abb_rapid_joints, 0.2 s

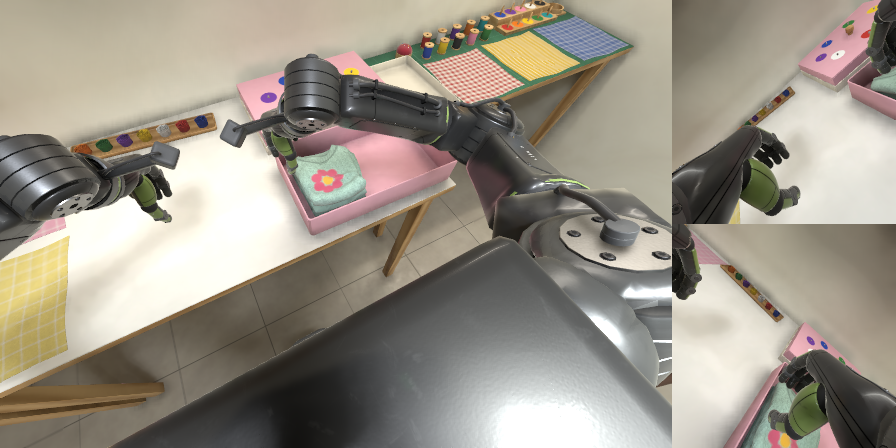R joints 61 38 -58 124 42 -96 62, 461 -114 170, 1 2 -100, 100 10 1, 40, tips 15 20 124, 21 75 125, 4 74 125, -13 74 122, -27 77 109. L joints 70 42 -68 123 47 -91 67, 460 117 170, 0 0 -100, -99 10 0, 40, tips 15 -19 124, 21 -74 125, 4 -74 125, -13 -74 122, -28 -76 109. Torso joints 398. Base. Head -27 60. Camera 82 -32 569, 44 -23 -87, -46 -89 0
T_ROB_R: MoveAbsJ [60.7,38.1,-58.3,123.6,41.7,-96.1,62.1], vmax, fine, tool0;
T_ROB_R: g_MoveTo 39.8;
T_ROB_R: Set_thumb [14.9,19.5,124.3];
T_ROB_R: Set_index [21.2,74.6,125.3];
T_ROB_R: Set_middle [3.7,74.1,125.2];
T_ROB_R: Set_ring [-12.7,74.5,121.6];
T_ROB_R: Set_little [-27.3,76.8,109.0];
T_ROB_L: MoveAbsJ [69.7,41.7,-68.4,123.3,46.5,-91.3,66.9], vmax, fine, tool0;
T_ROB_L: g_MoveTo 39.9;
T_ROB_L: Set_thumb [15.1,-19.3,124.4];
T_ROB_L: Set_index [21.1,-74.3,125.3];
T_ROB_L: Set_middle [4.0,-74.1,125.1];
T_ROB_L: Set_ring [-12.7,-74.5,121.8];
T_ROB_L: Set_little [-27.5,-76.4,109.4];
Set_torso [397.7];
Set_base [0.0,0.0,0.0];
Set_head [-27.4,60.3];

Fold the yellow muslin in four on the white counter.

T_ROB_R: g_MoveTo 39.7;
T_ROB_R: Set_thumb [15.0,19.3,124.4];
T_ROB_R: Set_index [21.3,74.7,125.3];
T_ROB_R: Set_middle [3.7,73.4,125.1];
T_ROB_R: Set_ring [-12.6,74.0,121.6];
T_ROB_R: Set_little [-27.3,76.5,109.0];
T_ROB_L: MoveAbsJ [69.7,41.7,-68.4,123.4,46.6,-91.2,67.0], vmax, fine, tool0;
T_ROB_L: Set_thumb [15.2,-19.2,124.4];
T_ROB_L: Set_index [21.1,-73.9,125.3];
T_ROB_L: Set_middle [4.0,-73.5,125.0];
T_ROB_L: Set_ring [-12.6,-74.0,121.7];
T_ROB_L: Set_little [-27.4,-76.0,109.3];
Set_base [5.2,56.7,0.0];
